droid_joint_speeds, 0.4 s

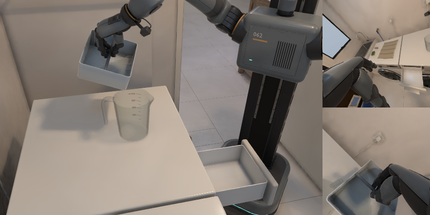R joints 126 61 -119 57 -98 91 -125, 650 -394 374, -19 -29 -94, 61 -79 12, 4, tips 17 33 123, 24 54 124, 6 52 124, -13 49 120. L joints 135 81 -83 84 -75 98 -147, 473 186 548, 0 0 -100, -100 0 0, 96, tips 17 13 122, 29 -106 123, 6 -107 125, -18 -107 121. Torso joints 527. Camera 1290 203 760, -70 -43 -57, -53 85 1

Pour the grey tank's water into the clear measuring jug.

[0.02, -0.16, -0.07, -0.02, -0.14, 0.08, 0.00, 1.00, 0.000, 0.000, 0.000, 0.000, 0.000, 0.000, 0.000, 0.000, 0.000, 0.000, 0.000, 0.000, 0.00, 0.00, 0.00, 0.00, 0.00, 0.00, 0.00, 0.00, 0.000, 0.000, 0.000, 0.000, 0.000, 0.000, 0.000, 0.000, 0.000, 0.000, 0.000, 0.000, 0.000]
